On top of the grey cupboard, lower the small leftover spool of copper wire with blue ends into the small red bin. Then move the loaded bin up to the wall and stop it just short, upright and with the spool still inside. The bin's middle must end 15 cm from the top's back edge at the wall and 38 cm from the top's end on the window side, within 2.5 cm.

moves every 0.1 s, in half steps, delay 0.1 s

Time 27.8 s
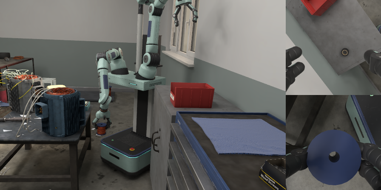C515 R424687701484593533591501541056t500459676i515536678m485538678e423552729 L575476682516597480416524549107t500565677i515435678m485435678e525452764

R528384485
R528384485503504499500
R526384484503518499500
R525388486500532500500
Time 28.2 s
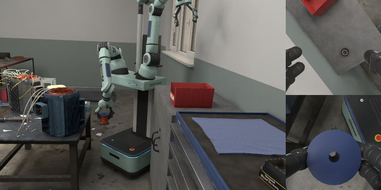C515 R430663698485593534592500539056t500459676i515536678m485538678e425533730 L575476682516597480416524549107t500565677i515435678m485435678e525452764

R524388485500538500500
R524388485503540499500
R524388485503540499500
R526390484500540500500
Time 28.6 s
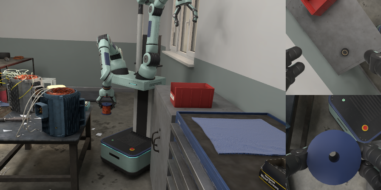C515 R435640696495593537599500512056t500459676i515536678m485538678e424518735 L575476682516597480416524549107t500565677i515435678m485435678e525452764

R529390484500540500500
R533390485503540499500
R534392486503540499500
R537394486500540500500
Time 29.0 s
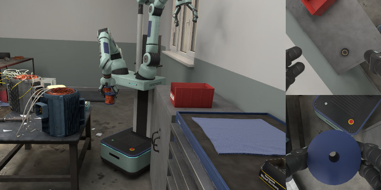C515 R442618693506593537599500483056t500459676i515536678m485538678e423506740 L575476682516597480416524549107t500565677i515435678m485435678e525452764

R541396486500540500500
R546398486501538498500e521458525
R553402485501538498500e524460524
R559404486500540500500
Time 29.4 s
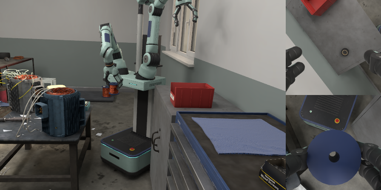C515 R451597689517593533590500455056t500459676i515536678m485538678e426496746 L574476682516597480416524549107t500565677i515435678m485435678e525452764

R566410487500540500500
R571416485500538500500
R580424486501538498500
R586430487501540498500
